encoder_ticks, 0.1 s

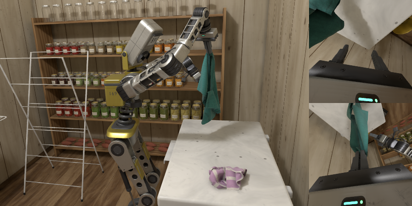R joints 120 23 -61 61 -74 109 -8, 474 -97 1368, 22 42 -88, -88 47 0, 2. L joints 114 46 -101 121 -105 69 -92, 472 118 1101, 57 -16 -81, -7 97 -24, 70. Torso joints 437. Base. Camera 388 -1528 1535, -14 94 -30, 99 13 -4
3408,2304,1356,2745,1202,3292,1955,2,3350,2569,896,3428,859,2833,1006,70,437,0,0,2048

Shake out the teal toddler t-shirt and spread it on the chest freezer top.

3418,2320,1329,2771,1205,3267,2004,0,3331,2586,919,3402,927,2811,1030,70,439,0,0,2048
